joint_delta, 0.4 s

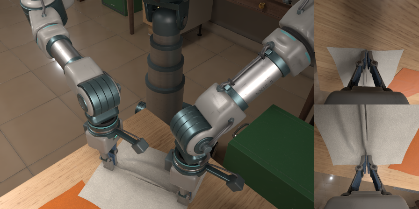R joints 83 -7 -94 58 -99 82 -25, 525 116 775, 0 0 -100, 100 2 0, 2. L joints -66 138 39 92 106 -52 -51, 522 315 776, 0 0 -100, 100 1 0, 2. Torso joints 292. Base. Camera 848 418 1364, -65 -35 -68, -48 88 0

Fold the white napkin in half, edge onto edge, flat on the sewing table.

R529508509529505520519498 L540487501524500481506498 B500500500
